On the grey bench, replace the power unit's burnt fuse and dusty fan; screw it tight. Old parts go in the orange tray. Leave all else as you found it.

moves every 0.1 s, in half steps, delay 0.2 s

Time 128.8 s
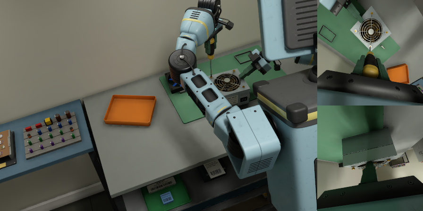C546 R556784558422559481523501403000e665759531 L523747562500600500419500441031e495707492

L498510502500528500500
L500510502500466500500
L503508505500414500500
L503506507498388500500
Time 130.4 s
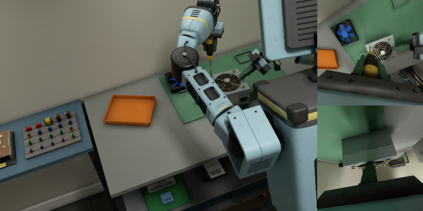C546 R556784558422559481523501403000e665759531 L522748564500600500597500477031e497705493

L496506501498380500500
L496506499500382500500e495490495
L496506497500380500500
L496506497500384500500
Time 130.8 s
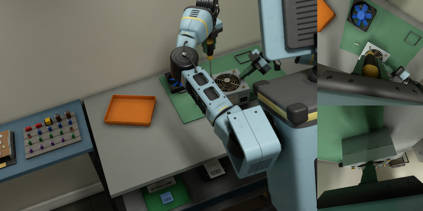C546 R556784558421559481523501403000e665759531 L522748563500600500572500569031e496703492

L498506500498384500500
L500506500498386500500
L500506498498386500500
L500506498500416500500
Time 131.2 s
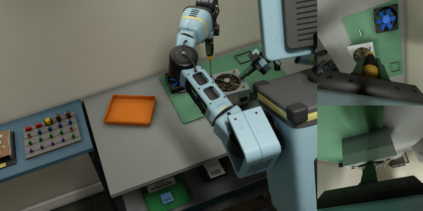C546 R556784558421559481523501403000e665759531 L521748563500600500505500600031e495702491

L500506500500462500500
hold
hold
L500500502500498500500
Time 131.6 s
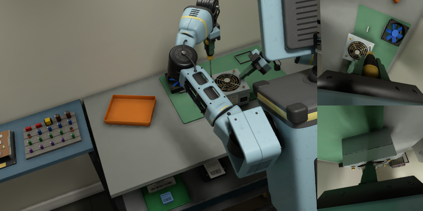C546 R556784558422559481523501403000e665759531 L521748562500600500458500591031e494701491

L500496502500506500500
L497496504500546500500
L497498506500588500500
L499500506500606500500
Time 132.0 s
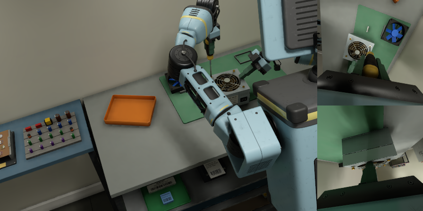C546 R556784558421559481523501403000e665759531 L521747562500600500464500593031e494701491

L499500506500612500500
L501500506502614500500
L501500506502618500500
L501500504500616500500e506498503
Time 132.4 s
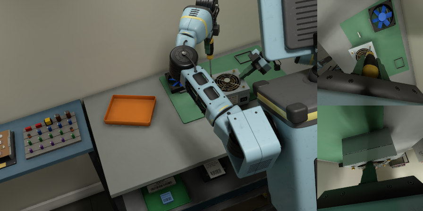C546 R556784558422559481523501403000e665759531 L521747563500600500542500591031e495703492

L501500504500618500500
L503500505502618500500
L504502503502616500500
L504502501500618500500
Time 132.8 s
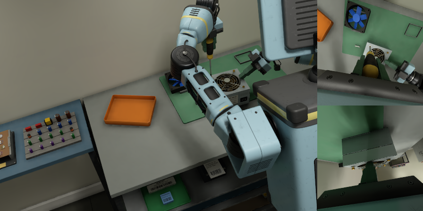C546 R556784558422559481523501403000e665759531 L522747564500600500597500525031e496703492

L504500501500618500500
L504500501500618500500
L504500501502618500500
L502502498502618500500
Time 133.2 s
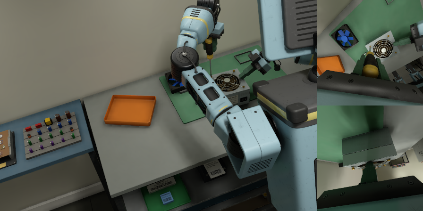C546 R556784558422559481523501403000e665759531 L523747564500600500581500441031e496705493

L502500498500616500500
L500500498500616500500
L501500496500618500500
L499500496500618500500
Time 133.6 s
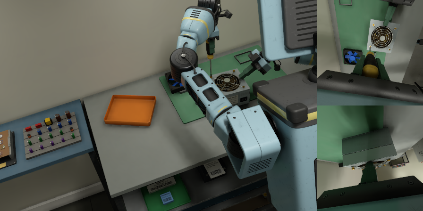C546 R556784558422559481523501403000e665759531 L523747563500600500506500400031e496706493

L498500498500618500500e497498495
L496502497502618500500
L496500499502614500500
L498506500500578500500
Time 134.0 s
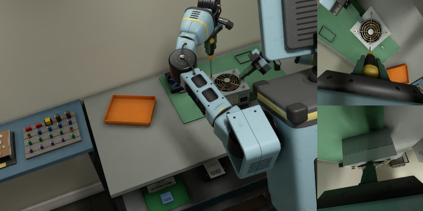C546 R556784558422559481523501403000e665759531 L523747562500600500426500432031e495706493

L500510500
L502510502500466500500
L501508504500414500500
L503506507498388500500
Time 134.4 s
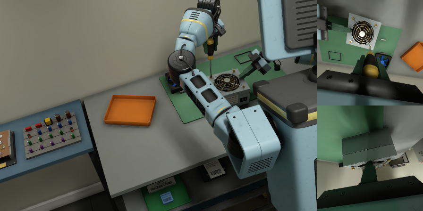C546 R556784558422559481523501403000e665759531 L523748562500600500405500468031e494707492

L501506506498380500500
L501506506500380500500
L499506506500380498500
L497506508500382498500e502490500
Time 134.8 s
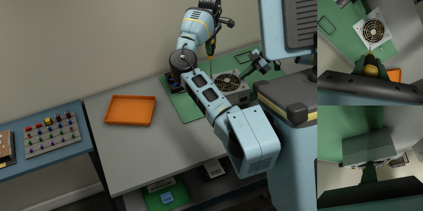C546 R556784558421559481523501403000e665759531 L524748563499600500469500405031e495707493

L497506508498380500500e504492499
L497506508498380500500e502498498
L497506506500380500500
L495506505500382500500
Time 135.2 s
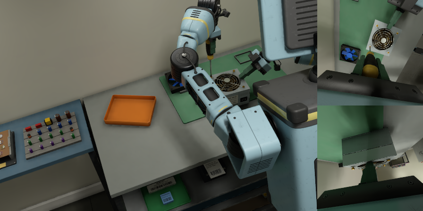C546 R556784558422559481523501403000e665759531 L523748564500600500544500410031e496705493

L495506503500382500500
L495506503500380500500
L496506501500380500500
L494506501500380500500
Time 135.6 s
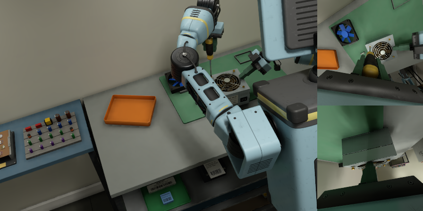C546 R556784558421559481523501403000e665759531 L522748564500600500599500487031e496704493

L494506501498380500500
L496506499498380500500
L496506497500380500500e493488493
L496506497500382500500
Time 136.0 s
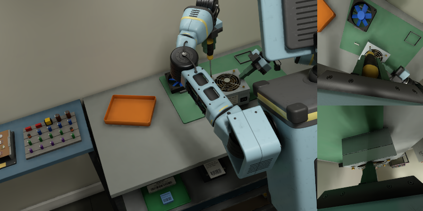C546 R556784558421559481523501403000e665759531 L521748564500600500580500561031e496704492

L498506498498384500500
L500506498498386500500
L500506498498388500500
L500506500498416500500
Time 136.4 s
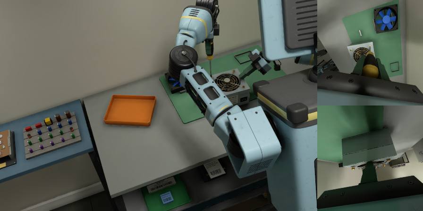C546 R556784558422559481523501403000e665759531 L521748563500600500495500600031e495701491

L500506502500462500500
L500506502
L500506502500498500500
hold
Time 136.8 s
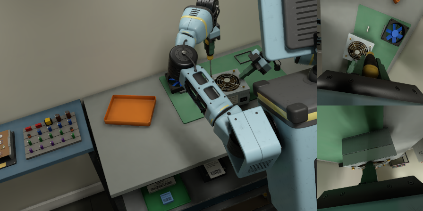C546 R556784558422559481523501403000e665759531 L521748562500600500458500591031e495701491

L500502502
L500498502
L497496504500528500500
L497496506500574500500
L499498506500604500500
L499500506500610500500
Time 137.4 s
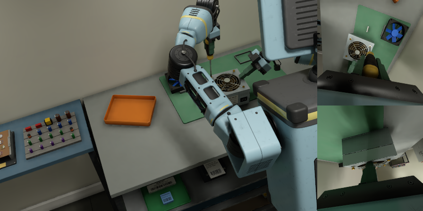C546 R556784558422559481523501403000e665759531 L521747562500600500473500596031e495701491

L499500506502612500500
L501500506502616500500
L501500504502616500500
L503502505500616500500
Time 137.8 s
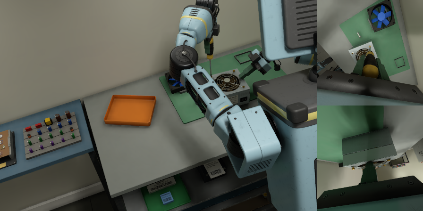C546 R556784558422559481523501403000e665759531 L521747563500600500544500590031e495703492

L501500504500618500500
L504500503500620500500
L504500503502618500500
L504502501502618500500
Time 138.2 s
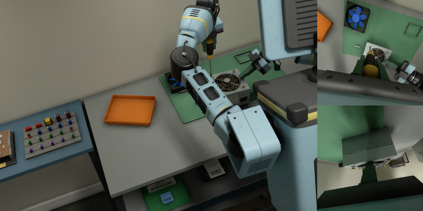C546 R556784558422559481523501403000e665759531 L522747564500600500597500524031e496704493

L504502501500618500500e502498500
L504500501500618500500
L504498499502618500500
L503502496500618500500
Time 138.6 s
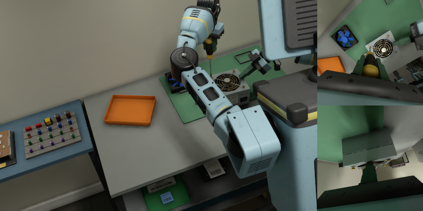C546 R556784558422559481523501403000e665759531 L523747564500600500572500431031e497705493

L500502498500618500500
L500500498500616500500
L498500498502616500500
L498500498502616500500
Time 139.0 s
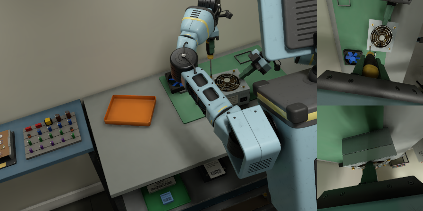C546 R556784558422559481523501403000e665759531 L523747563500600500492500400031e496706493

L498500498500616500500
L496500497500618502500
L496504499500596500500
L498508500500550500500
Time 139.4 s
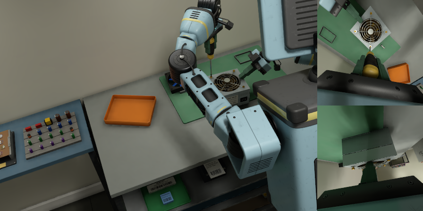C546 R556784558422559481523501403000e665759531 L523747562500600500418500443031e495707492

L500510502500492500500
L501508504500434500500
L503508505498396500500e502494498
L503506507498384500500
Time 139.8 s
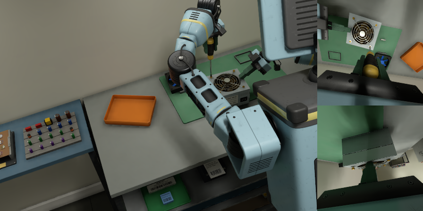C546 R556784558422559481523501403000e665759531 L523747562500600500408500461031e495708492

L501506506500384500500
L499506506500382500500
L499506508500382500500
L497506508500382500500
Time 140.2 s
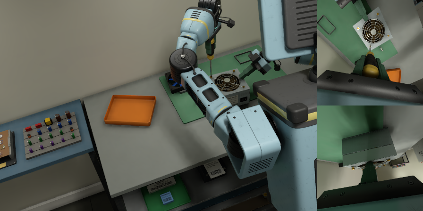C546 R556784558421559481523501403000e665759531 L524748563499600500468500405031e496706493

L497506506500382500500
L495506505500382500500
L495506505500382500500
L495506505500382500500
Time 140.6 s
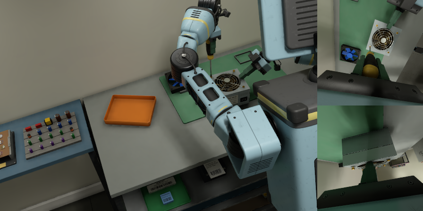C546 R556784558421559481523501403000e665759531 L523747563500600500543500410031e496706493

L495506505500382500500e499490496
L495506503500382500500
L494506501500382500500
L494506501500382500500
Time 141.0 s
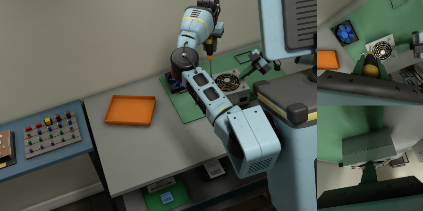C546 R556784558421559481523501403000e665759531 L522747564500600500597500475031e496705493

L496506501498382500500
L496506499498382500500
L498506498500382500500
L498506498500382500500
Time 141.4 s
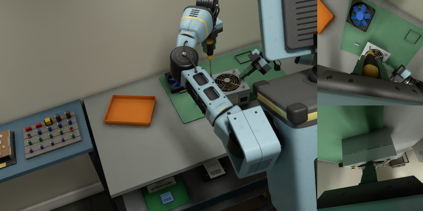C546 R556784558422559481523501403000e665759531 L521747564500600500582500558031e496703492

L498506498498382500500
L500506498498382500500
L500506498498384500500
L502506498498382500500
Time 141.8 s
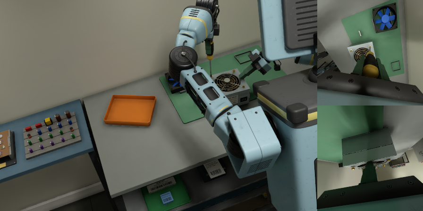C546 R556784558422559481523501403000e665759531 L521747563500600500508500600031e495702491

L502506500498404500500
L502506500500450500500
hold
hold
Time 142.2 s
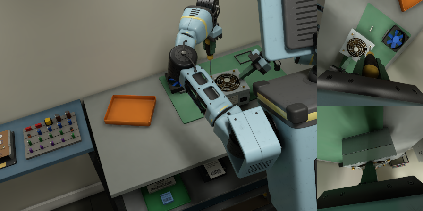C546 R556784558422559481523501403000e665759531 L522747562500600500431500573031e494701491

L500506502498498500500
hold
L500506502
hold
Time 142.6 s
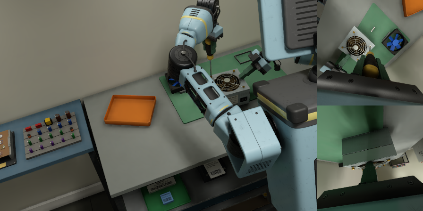C546 R556784558422559481523501403000e665759531 L522747562500600500430500571031e494701491

L500504502
L500498502
L498496502500520500500
L497496504500562500500e502494498
L497498504500596500500
